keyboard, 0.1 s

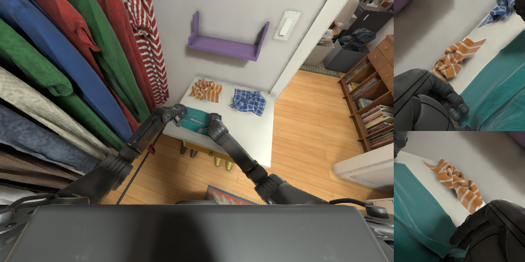R 94 614 451, 1 95 31, 5 -31 95, 14, tips 12 26 104, 18 53 106, 4 53 105, -10 53 102, -23 55 92. L -65 613 504, 16 95 25, -51 30 -81, 14, tips 13 -26 104, 18 -53 105, 4 -53 105, -10 -53 102, -23 -55 92. Base. Head 0 57. Camera 1457, 2 84 54, 100 -2 0

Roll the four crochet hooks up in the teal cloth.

R> d1 r7 w3 x1 L> d3 r5 w4 k1
